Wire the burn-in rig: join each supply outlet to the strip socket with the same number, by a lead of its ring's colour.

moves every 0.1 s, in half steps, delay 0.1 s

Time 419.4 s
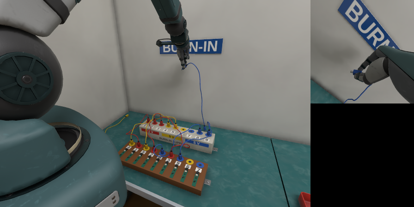C523 R541532446517597519542476588001t516535624i516557626m506545563e487444341

R598464447496508485500
R598464447496506485500
R598466447496506485500
R598466447495506486500
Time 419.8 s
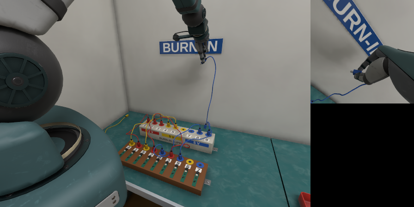C523 R562524435527595516543473586001t516535624i516557626m506545563e492442336

R600466446495506486500t501513496i502487496
R600476443495506486500t501516495i503485495
R599490441493506485500t501518494i503482493
R595510439493506485500t502519493i504480492
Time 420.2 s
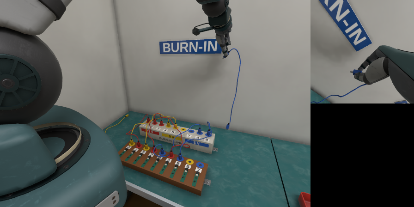C523 R583518423537592510545473585000t516536624i516558626m506545563e498443333

R591530437493506485500t502521491i504478490
R583550438492506486500t502522491i502477489
R569564442492502486500
R526574455491496482500t504522491i503477490
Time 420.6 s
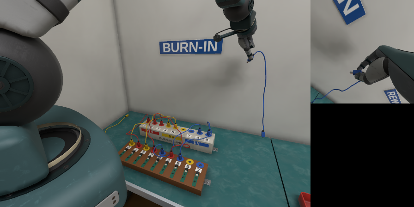C523 R601526411547588504545473585000t515536624i516557626m506545563e506449332

R477576470490488480500t503516494i503484494
R431564490489482483500t502510497i501490497
R404550506491480485500
R393544515492478486500i501489496
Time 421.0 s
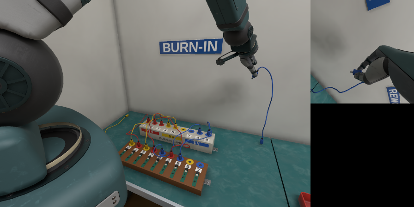C523 R594540406558582502533474591000t516536624i516558626m506545563e504447333

R392544518492476486500t501511496i502487495
R391544519491476489500i502489496
R391542519493476488500t501511497
R391542519495474486500t501513496i502487496
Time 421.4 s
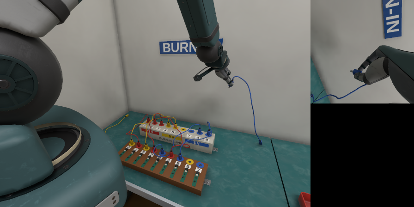C523 R572549410565576509515477596001t517536624i516557626m506545563e498445336

R391544519495474486500t501511497i502489497
R392548518495474486500t500510497
R398554518495476486500t500513496i502486495
R417572514495480491500t500511497i501488496
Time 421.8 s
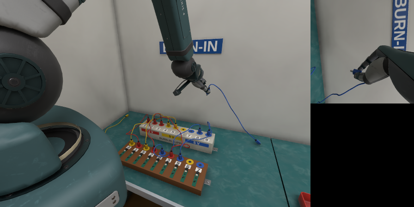C523 R550558414570569518494480598001t517536624i516558626m506545563e493448343

R440592511497486492500
R468604507499492496500i502489496
R485610504t500511496
R496608501
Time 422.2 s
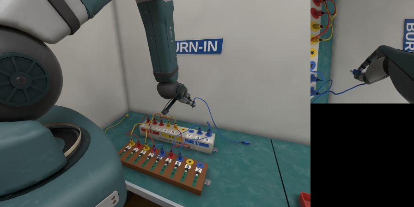C523 R539578416571566524484482597001t517536625i516557626m506545563e497463355

R497602500500500500500
R498582501
R498558501
R499530498
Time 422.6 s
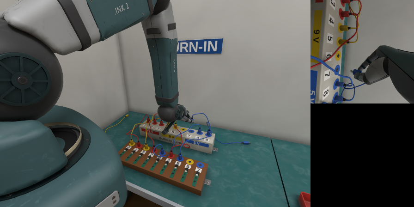C523 R539597416571566524484482597001t517536624i516557626m506545563e500479361

R499510498t500510497i502488496
hold
hold
hold
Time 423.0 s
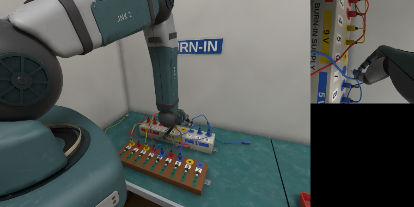C523 R539600416571566524484482597001t517535624i516557626m506545563e501480362

hold
hold
hold
hold
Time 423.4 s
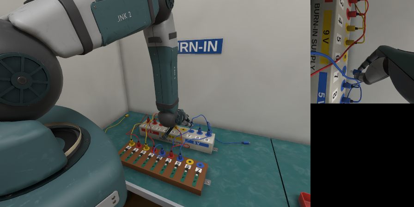C523 R539600416571566524484482597001t517535624i516557626m506545563e501480362

R500506503491494495500
R499514506484490489500
R498520504487492493500
R500520500
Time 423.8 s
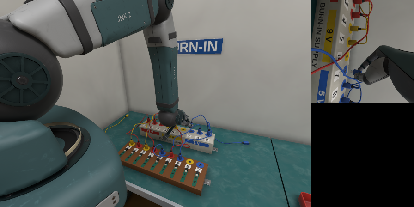C523 R539602416573564522479490597001t517535624i516557626m506545563e500481362

R500518500
R502514499
R499510498
R500510497
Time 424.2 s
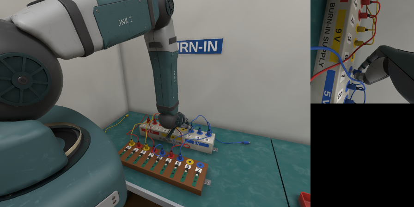C523 R539605416573564522479491597001t516535624i516557626m506545563e501484363

R500508497500500500500t500512496i502486495
Rt501515495i503483494
Rt502517494i504481493
Rt502519493i504479491
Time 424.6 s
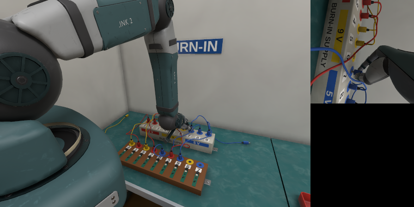C523 R539605416574564522479491597000t515536624i516557626m506545563e501485363

Rt502521492i502476490
Rt504521492i502476489
hold
hold
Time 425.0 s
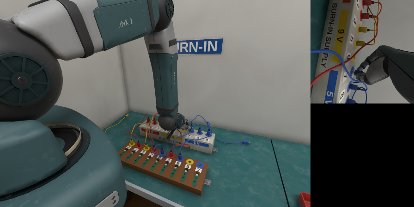C523 R539606416574564522479491597000t511537624i516557626m506545563e501485363

hold
hold
hold
hold
hold
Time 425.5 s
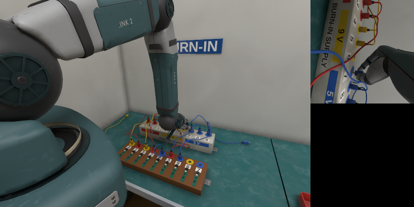C523 R539606416574564522479491597000t511537624i516557626m506545563e501485363

hold
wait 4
R503504500t507524490i505474488
R504506499t507526489i505472486
R503508498
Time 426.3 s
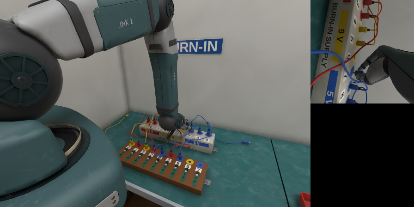C523 R539606416574564522479491597000t510537623i516557626m506545563e501485363

R502510496
Ri504472486
R502504499
hold
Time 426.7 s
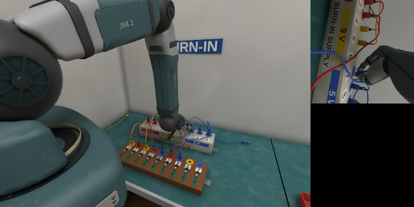C523 R539607416574564522479491597000t505539622i518554625m506545563e501486363

R500502500500500500500t512518494i502480491
Rt512511498i501488495m500500499
R500498500
R500486500t511513497i500485494
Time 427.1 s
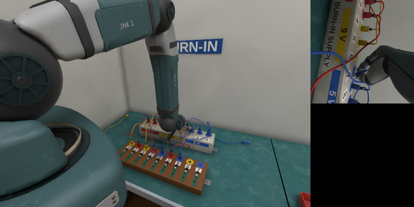C523 R539607416574564522479491597000t505538623i518554625m506545562e501486363

R500474500t511517495i502482493
R500468500t510514496i502487495
R500470500m500500501
R500482500
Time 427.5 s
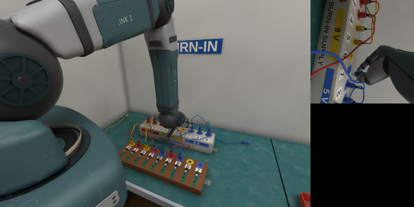C523 R539602416574564522479491597000t509535624i517555626m506545562e500480362

hold
hold
hold
R498502501514506505500
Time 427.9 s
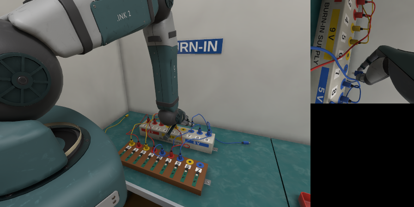C523 R539600416574564522479491597000t510535624i517556626m507545563e500480362

R495508504525510509500t506514496i502486495
R497512502519506505500t506515496i502485495
R500512503t506513496i502487495
R500514500t505513496i502487495
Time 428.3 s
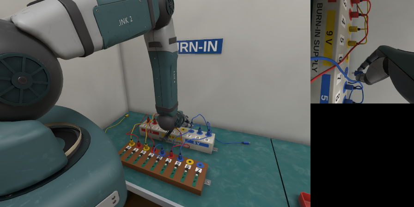C523 R539602416572564526484479596000t511535624i516556626m507545563e501485363

R500516500
R500516500
R499514498
R500512497
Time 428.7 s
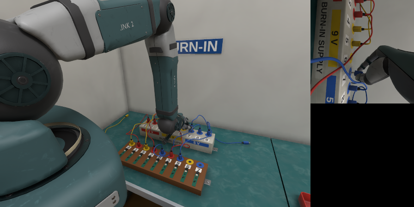C523 R539605416572564526484479596000t511535624i517556626m507545563e501488364

R500510497
Rt506515496i502485495
R502508499t506517495i502483494
Rt506519494i503480492
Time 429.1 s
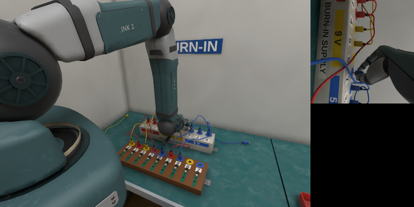C523 R539606416573563527483478596000t510536624i516556626m507545563e502489364

Rt507521493i504478491
Rt507523492i504476490
Rt508524491i505475489
hold
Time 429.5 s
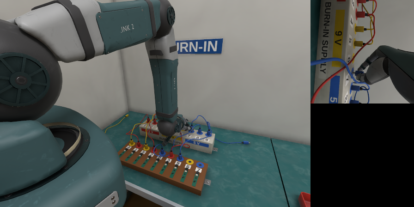C523 R539606416573563527483478596000t509537624i517556627m507545563e502489364

Ri504474488
hold
hold
R502490499
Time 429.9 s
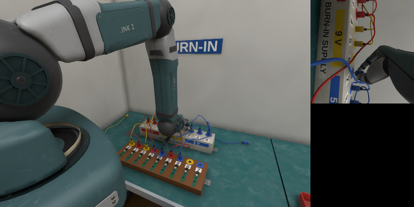C523 R539606416573563527483478596000t509537624i516556626m507545563e502489364

R502474499
R502464499t508520493i504477491
R499466498t507514496i502484494
R500480500t506511497i502486495
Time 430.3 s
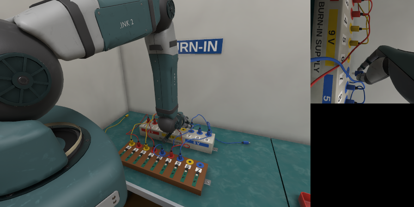C523 R539601416572564526484479596000t509537624i516556626m507545563e501483362

Rt506512497
hold
hold
hold
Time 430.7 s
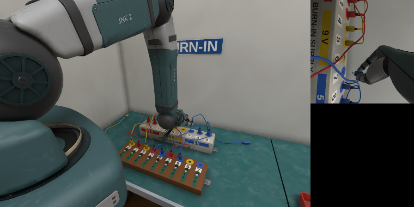C523 R539599416572564526484479596001t510535625i516555626m507545563e501482362

R499512498494498499500
R496524498490496497500
R496526498
R497522500
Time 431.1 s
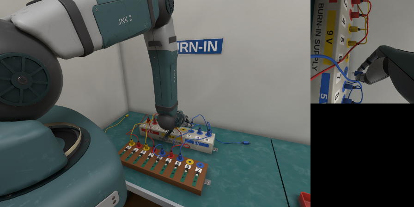C523 R538603416573564525482483597001t510534625i516555626m507545563e501484363

R500518500
R500512500
R500510497
R500510497
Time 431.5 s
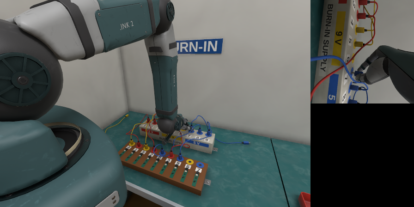C523 R538606416573564525482483597001t510535625i516555626m507545563e501487364

Rt506516495i503485494
Rt506518494i503482493
Rt507520493i504480492
Rt507522493i504477491
